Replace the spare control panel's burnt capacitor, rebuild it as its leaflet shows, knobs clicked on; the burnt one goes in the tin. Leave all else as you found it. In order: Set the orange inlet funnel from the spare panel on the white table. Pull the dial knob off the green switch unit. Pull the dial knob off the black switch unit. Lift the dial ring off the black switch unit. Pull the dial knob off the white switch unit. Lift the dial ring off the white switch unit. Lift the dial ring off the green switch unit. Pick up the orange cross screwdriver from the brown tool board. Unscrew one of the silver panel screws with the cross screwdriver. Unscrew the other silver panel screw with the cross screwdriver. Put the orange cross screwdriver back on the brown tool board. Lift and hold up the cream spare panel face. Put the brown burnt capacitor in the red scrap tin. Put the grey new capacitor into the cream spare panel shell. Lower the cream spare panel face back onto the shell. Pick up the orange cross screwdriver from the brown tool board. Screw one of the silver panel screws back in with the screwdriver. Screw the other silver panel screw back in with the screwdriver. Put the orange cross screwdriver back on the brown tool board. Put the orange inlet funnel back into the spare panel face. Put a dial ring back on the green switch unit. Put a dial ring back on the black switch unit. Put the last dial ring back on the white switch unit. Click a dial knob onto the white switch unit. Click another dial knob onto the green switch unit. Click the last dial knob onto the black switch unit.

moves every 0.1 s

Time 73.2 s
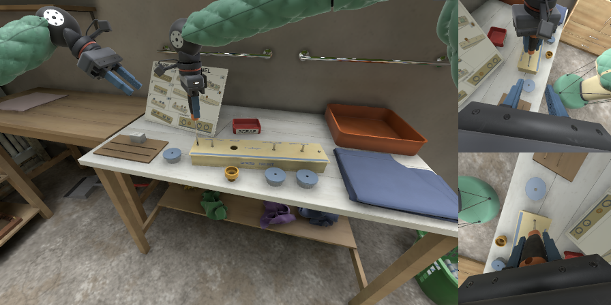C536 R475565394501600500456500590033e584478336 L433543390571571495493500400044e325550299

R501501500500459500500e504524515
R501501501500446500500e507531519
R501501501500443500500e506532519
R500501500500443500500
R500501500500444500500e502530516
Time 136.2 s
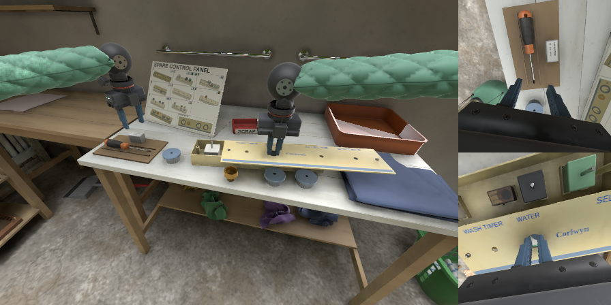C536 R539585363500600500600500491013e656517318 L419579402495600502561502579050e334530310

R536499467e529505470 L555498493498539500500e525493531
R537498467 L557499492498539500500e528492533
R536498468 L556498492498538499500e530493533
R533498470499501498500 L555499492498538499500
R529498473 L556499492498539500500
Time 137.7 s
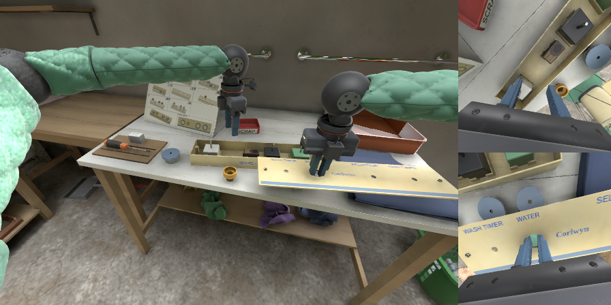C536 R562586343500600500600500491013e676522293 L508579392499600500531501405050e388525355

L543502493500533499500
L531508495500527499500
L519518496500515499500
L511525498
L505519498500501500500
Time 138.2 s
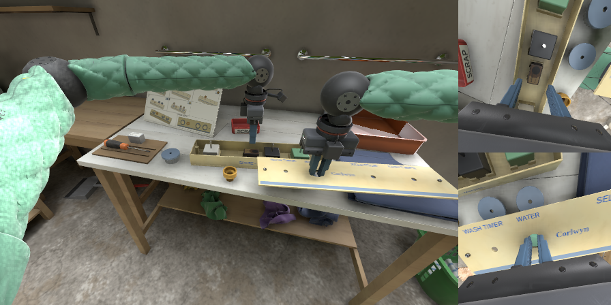C536 R561586343500600500600500491013e676522294 L524587390500600500492500400050e401531361

L501505499
hold
hold
hold
hold
L498499500
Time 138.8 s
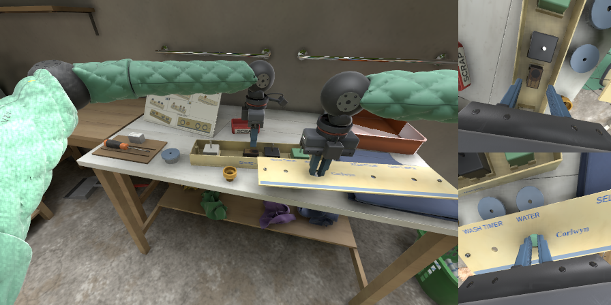C536 R561586343500600500600500491013e676522293 L524589390499600500491500400050e401531362

L497499500
L497499499
L498499499
hold
hold
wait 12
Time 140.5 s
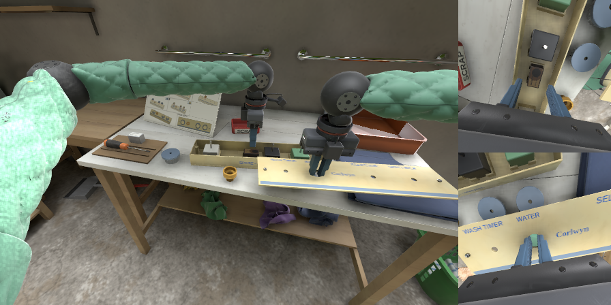C536 R561586343500600500600500491013e676522293 L523589390499600500491500400050e401532362

hold
hold
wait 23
L499510499e502506502
L499522498501499499500
L499527498
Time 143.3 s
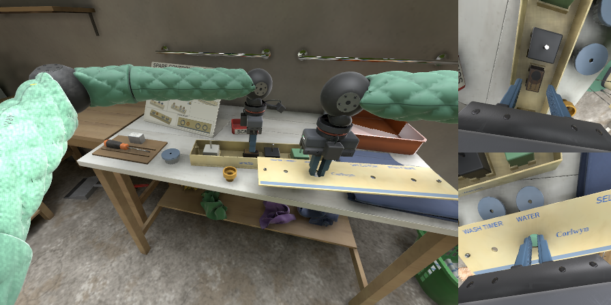C536 R561586343500600500600500491013e676522294 L523596390500600501492501400050e400534362

L499526499
L499520499
L499514499
L499506499
hold
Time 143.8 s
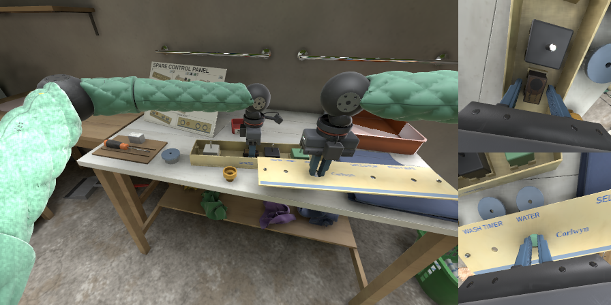C536 R561586343500600500600500491013e676522293 L523604390500600501492501400050e400539363

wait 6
L499498500500500500460
L499498500500500500460
L499499499500500500460
L499499498500500500460
L499499499500500500490
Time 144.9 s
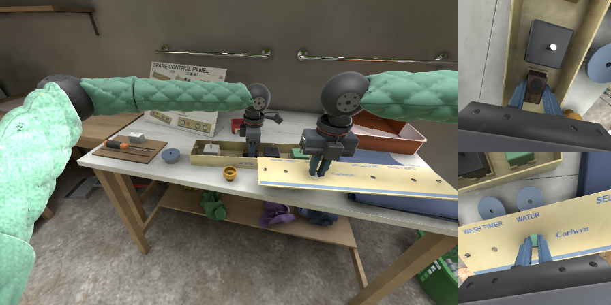C536 R561586343500600500600500491013e676522293 L523604390500600501492501400031e400539363

L499499499500500500490
L499498499500500500490
L499492499e504499501
L500485499e503493500
L500475499e502489499
L499466500e503488499
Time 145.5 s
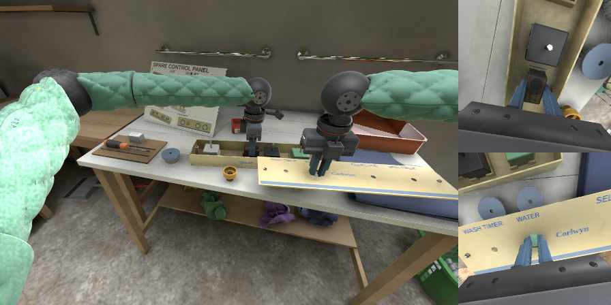C536 R561585342500600500600500491013e676522293 L524598390500600501492501400031e400535362

L499456503e502483498
L499450508e504481498
L499463525500494500500e510488501
L498484545500487500500e516500505
L498497556500485500500e520505507
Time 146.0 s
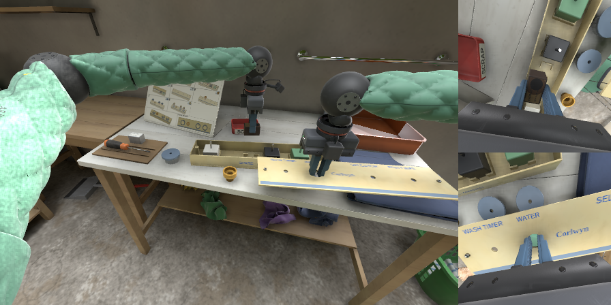C536 R561586343500600500600500491013e676522294 L523580401500600500501500400031e403528362

L498500557500485500500e523507508
L498500556501486500500e525507508
L498500557501485500500e528507508
L497500557502485500500e530508508
L498500556502486500500e534508508
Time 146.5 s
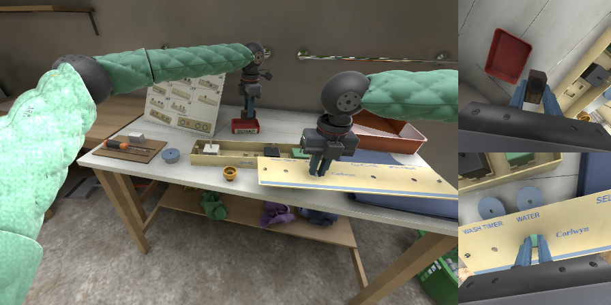C536 R561586342500600500600500491013e676522293 L522581432500600499529500404031e415529365

L498500549501488500500e535507507
L498499541501490500500
L498499524501494500500
hold
hold
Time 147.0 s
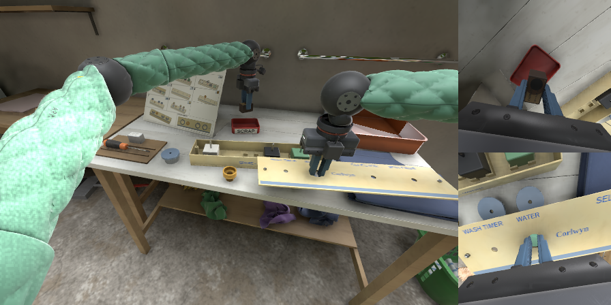C536 R561586342500600500600500491013e676522293 L522581450500600500542500409031e425530366

L499498499
hold
hold
hold
hold
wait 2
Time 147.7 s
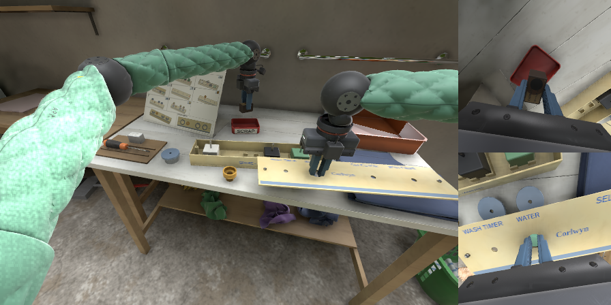C536 R561586342500600500600500491013e676522293 L522581450500600500542500409031e425530367

hold
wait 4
L498510499
L498524499
L498534499
L498534499e504521503
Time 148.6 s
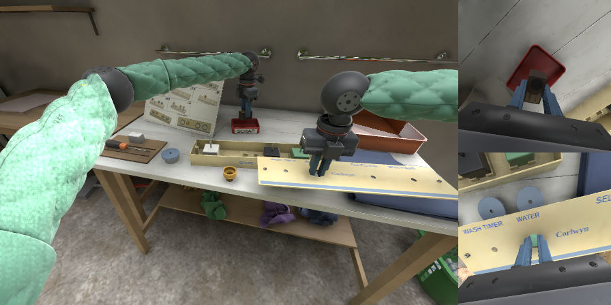C536 R561586342500600500600500491013e676522293 L521593450500600500542500409031e424536367

L498532498e505519503
L499524499e506517502
L500518499e508515502
L499512499
L499504499
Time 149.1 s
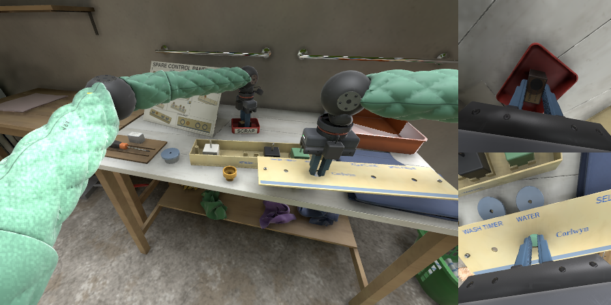C536 R561585342500600500600500491013e676522293 L521604450500600500542500409031e424541368

hold
hold
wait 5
L499499499500499499521
hold
L499499499500500500500
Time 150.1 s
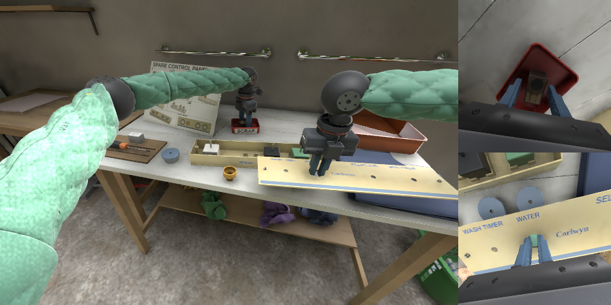C536 R561585342500600500600500491013e676522293 L521604450500600500543500410052e423541368

hold
L500490498
L499473499
L496457496500501500500
L492451489500504500500e496480496
